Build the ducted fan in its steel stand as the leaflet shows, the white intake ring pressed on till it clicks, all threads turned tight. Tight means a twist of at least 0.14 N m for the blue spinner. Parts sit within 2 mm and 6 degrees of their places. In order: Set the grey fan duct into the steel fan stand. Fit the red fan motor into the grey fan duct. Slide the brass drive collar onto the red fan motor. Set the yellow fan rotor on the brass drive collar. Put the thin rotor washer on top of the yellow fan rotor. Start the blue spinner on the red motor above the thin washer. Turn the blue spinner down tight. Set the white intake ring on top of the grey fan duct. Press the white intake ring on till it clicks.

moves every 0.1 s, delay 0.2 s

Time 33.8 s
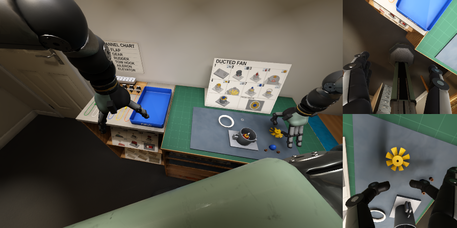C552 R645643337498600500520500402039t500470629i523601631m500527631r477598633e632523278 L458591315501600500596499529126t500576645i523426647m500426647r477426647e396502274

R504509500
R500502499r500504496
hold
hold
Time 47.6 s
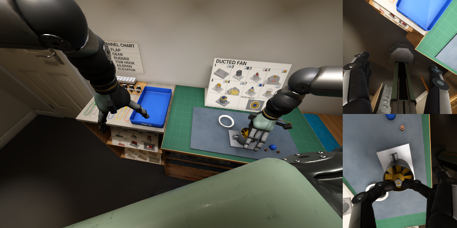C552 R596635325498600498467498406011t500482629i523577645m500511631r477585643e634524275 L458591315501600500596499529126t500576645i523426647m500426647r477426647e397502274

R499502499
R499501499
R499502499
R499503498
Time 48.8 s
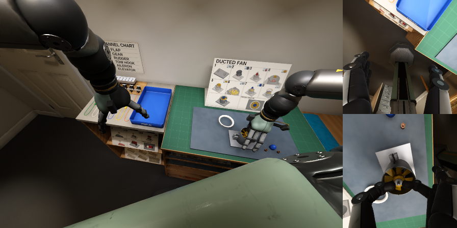C552 R596638325498600498467498406013t500481629i523577645m500512631r477585643e634526276 L458591315501600500596499529126t500576645i523426647m500426647r477426647e397502274

Rr500508494
Rt500501500i500513491r500512490
Ri500508494
Ri500506495
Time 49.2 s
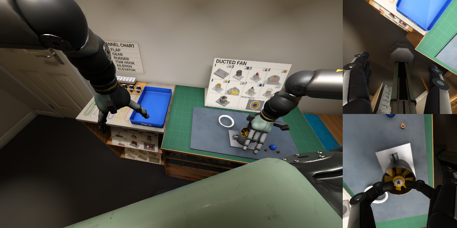C552 R596638325498600498467498406022t500479629i523595635m500518631r477592638e634526276 L458591315501600500596499529126t500576645i523426647m500426647r477426647e396502274

Rr500506495
Ri500502498r500506495
hold
R500498498t500498500m500501500
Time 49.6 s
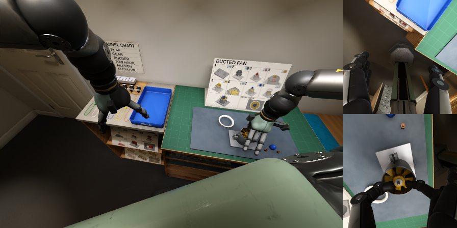C552 R596638325498600498467498406021t500480629i523601630m500519631r477598634e634526276 L458591315501600500596499529126t500576645i523426647m500426647r477426647e397502274

R503492498501501500500t500495500m500505500r500502498
R509486496t500494500m500506500
R526489489500502500500t500495500
R544497484500503500500r500502498
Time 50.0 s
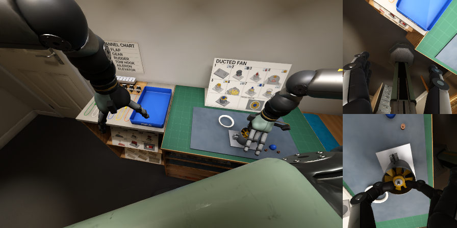C552 R597636325498600499466499406026t500478629i523602629m500521631r477602630e633522273 L458591315500600500596499529126t500576645i523426647m500426647r477426647e396502274

R554507482501504500500r500503497
R556514481501504499500
R550518483501504499500
R540519486501503499500
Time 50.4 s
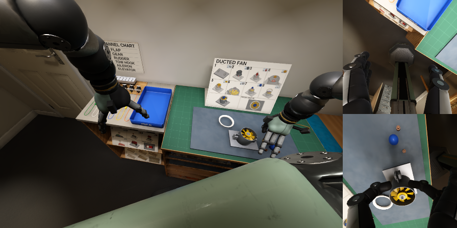C552 R616637319498600500461499408033t500474629i523602629m500525631r477600631e631514264 L459591315501600500596499529126t500576645i523426647m500426647r477426647e397502275

R524518491
R510516495
R503509497
R500502498
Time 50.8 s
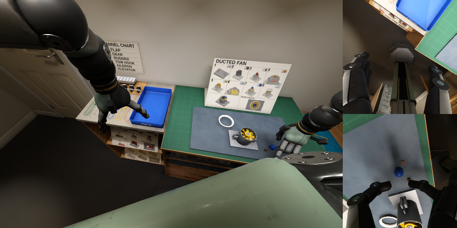C552 R631645315499600501458500409034t500473629i523602629m500525631r477600631e632517264 L458591315501600500596499529126t500576645i523426647m500426647r477426647e396502275

hold
hold
R499506499
R498513500
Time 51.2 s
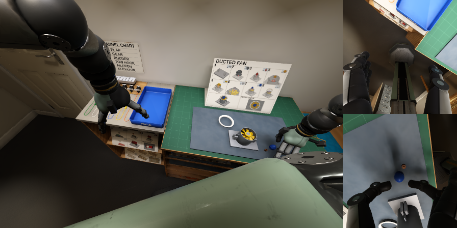C552 R631647314499600501458500409034t500473629i523602629m500525631r477600631e632517264 L458591315501600500596499529126t500576645i523426647m500426647r477426647e396502274

R498517500
R499517499
R499514499
R499509499
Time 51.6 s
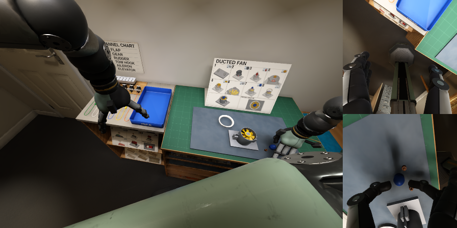C552 R631653315499600500458500409034t500473629i523602629m500525631r477600631e634522267 L458591315500600500596499529126t500576645i523426647m500426647r477426647e396502274

hold
R499500498
Rt500503500m500498500r500502498
R500500499t500506500m500495500
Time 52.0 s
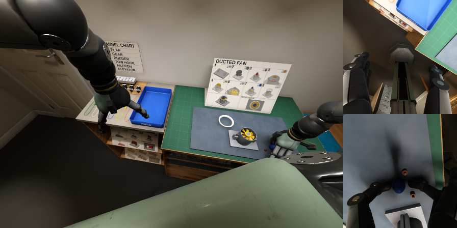C552 R631656315499600501458500409033t500473629i523602629m500524630r477600631e635524268 L458591315501600500596499529126t500576645i523426647m500426647r477426647e396502275

Rt500509500m500492500
Rt500511500m500489500
Rt500510500m500490500
Rt500497499m500499499
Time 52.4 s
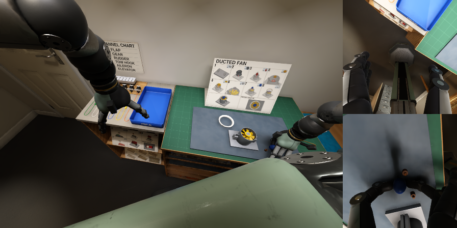C552 R631656315499600501458500409022t500480629i523602629m500519631r477599632e635524268 L458591315501600500596499529126t500576645i523426647m500426647r477426647e396502275

Rt500498498i500497503m500496497r500501499
Rt500500497i500494505m500492495r500497502
Ri500494505m500493496r500494504
Rt500505498i500494505m500492497r500494505
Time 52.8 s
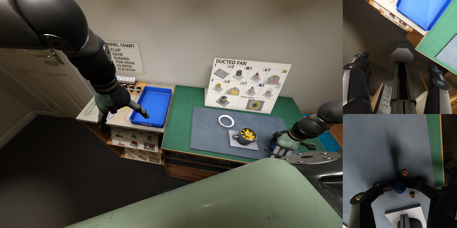C552 R631657315499600501458500409022t500479628i523600631m500518630r477598634e635524268 L458591315501600500596499529126t500576645i523426647m500426647r477426647e396502275

Ri500494505r500496503
Ri500493505
Ri500493505r500498501
R499498499i500493504
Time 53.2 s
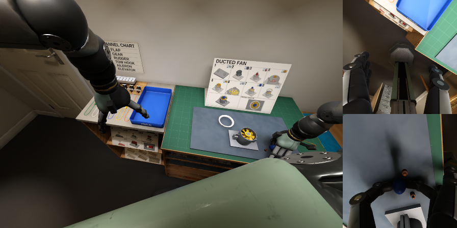C552 R631657315499600501458500409020t500479628i523593637m500517630r477591638e635524268 L458591315501600500596499529126t500576645i523426647m500426647r477426647e396502275

R499490499500499500500i500493504r500498501
R497481500500496500500i500494504r500495503
R490472502500487500500i500493503m500492497r500495503
R482468505500477500500
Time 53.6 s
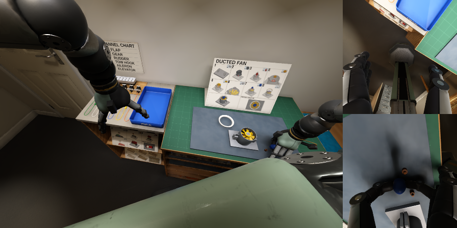C552 R631653315499600500461500408020t500479628i523585642m500517630r477589640e634521267 L458591315500600500596500529126t500576645i523426647m500426647r477426647e396502274

R476470507500469500500i500498501r500496502
R472475507500465500500i500497501
R471480508500464500500r500497501
R470483509500464500500r500497501
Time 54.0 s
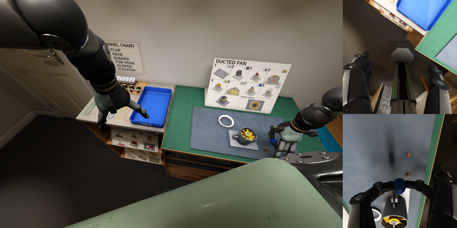C552 R621640318499600500503500400020t500479628i523581644m500517630r477584643e630513266 L458591315500600500596499529126t500576645i523426647m500426647r477426647e396502275

R470484508500464500500r500497502e498498507
R468485509500465501500r500496502
R468488509500470501500
R469492508500475500500r500499500
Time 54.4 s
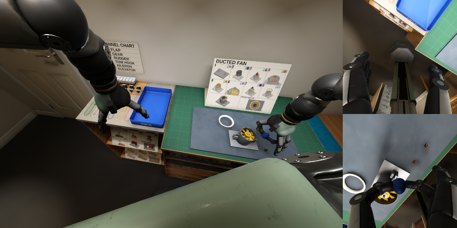C552 R608634322499600500555501416020t500479628i523578645m500517630r477580644e629512269 L458591315500600500596499529126t500576645i523426647m500426647r477426647e396502275

R473498507501482500500r500499500
R479504505501490501500
R489507503500496501500
R496508500500499500500
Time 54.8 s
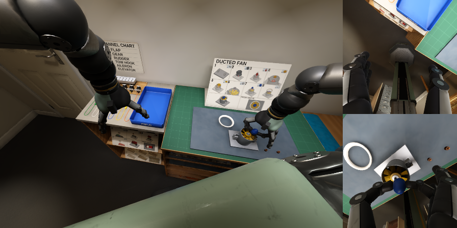C552 R597633325499600501576502435020t500479628i523578645m500517630r477578645e629515274 L459591315501600500596499529126t500576645i523426647m500426647r477426647e397502274

R499505499
hold
hold
hold
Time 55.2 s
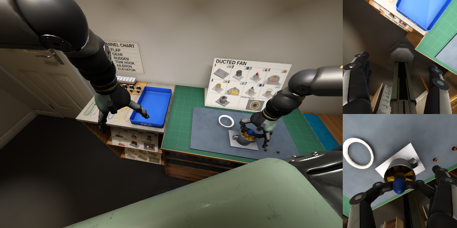C552 R596635326499600501577502436020t500479628i523578645m500517630r477578645e630517276 L458591315501600500596499529126t500576645i523426647m500426647r477426647e396502274

R500500499
R502500500
R502501500
R500501499
R499502498
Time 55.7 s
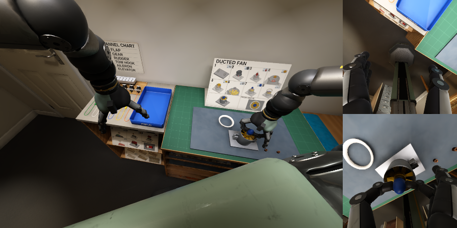C552 R596636326499600501577502436020t500479628i523578645m500517630r477578645e630517276 L458591315501600500596499529126t500576645i523426647m500426647r477426647e397502274

R499502498
R500502498
R500501499
hold
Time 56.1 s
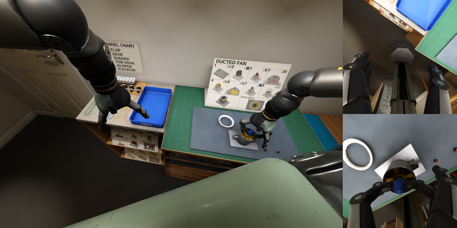C552 R596637326499600501577502436020t500479628i523578645m500517630r477578645e630518277 L458591315501600500596499529126t500576645i523426647m500426647r477426647e397502274

R499500499
hold
R500499499
hold
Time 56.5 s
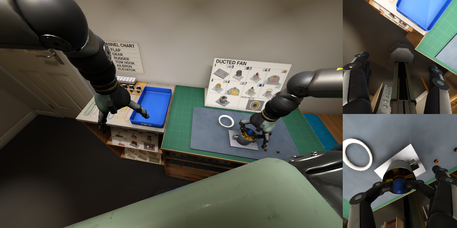C552 R596637326499600501577501436020t500479628i523578645m500517630r477578645e630519277 L458591315501600500596499529126t500576645i523426647m500426647r477426647e397502275

hold
hold
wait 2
R499499498500514500500
R499499498500529500500m500490495
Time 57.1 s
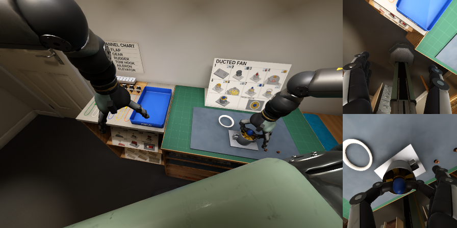C552 R596637326499600501577501436020t500479628i523578645m500517630r477578645e630519277 L458591315501600500596499529126t500576645i523426647m500426647r477426647e397502275

R499499498500542500500t500505498
R499499498500551500500
R499499498500554501500
R499499498500556501500
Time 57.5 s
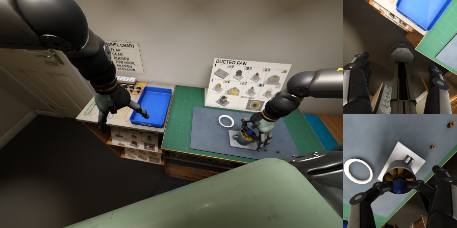C552 R596637326499600501528501404020t500479628i523578645m500517630r477578645e632521276 L458591315501600500596499529126t500576645i523426647m500426647r477426647e397502275

R499499499500556500500
R499499499500556500500
R499499499500555500500
R499500499500555500500
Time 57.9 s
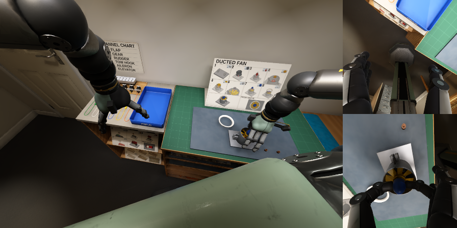C552 R596637326499600501447500415020t500479628i523578645m500517630r477578645e633523275 L458591315501600500596499529126t500576645i523426647m500426647r477426647e397502275

R499500499500556500500
R500499499500556500500
R499499500500556501500
R499500500500555501500
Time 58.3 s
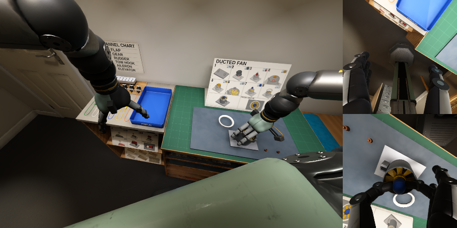C552 R596637326499600501401499483020t500479628i523578645m500517630r477578645e634526275 L459591315501600500596499529126t500576645i523426647m500426647r477426647e397502275

R499500499500555500500
R500499499500555500500
R500499499500556500500
R500500499500556500500
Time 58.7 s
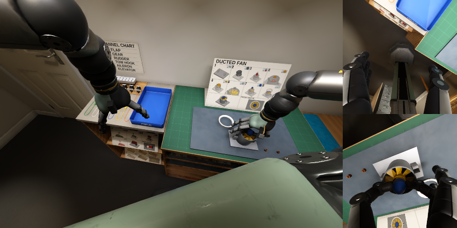C552 R596637326499600501421499562020t500479628i523578645m500517630r477578645e635528274 L458591315501600500596499529126t500576645i523426647m500426647r477426647e397502275

R499500499500556501500
R499499499500555501500
R500499499500546500500
R500500499500536500500t500504499m500493497
